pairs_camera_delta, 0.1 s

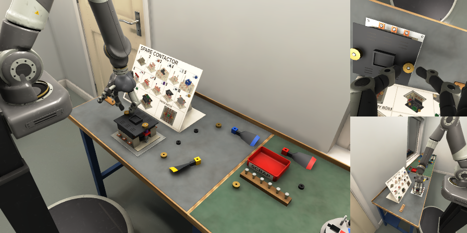R -213 -38 1219, 1 80 60, -85 -31 43, 31, tips 0 -28 175, 30 125 157, 0 26 178, -30 125 157. Base. Camera 831, -1 -80 -60

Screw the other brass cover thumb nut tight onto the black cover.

position x=+0 y=+0 z=+0 rotation rx=-0.4 ry=-21.2 rz=-15.9 grip=+1 thumb thumb_x=+0 thumb_y=+0 thumb_z=+0 index index_x=+0 index_y=-1 index_z=+1 middle middle_x=+0 middle_y=+0 middle_z=+0 ring ring_x=+0 ring_y=+0 ring_z=+0
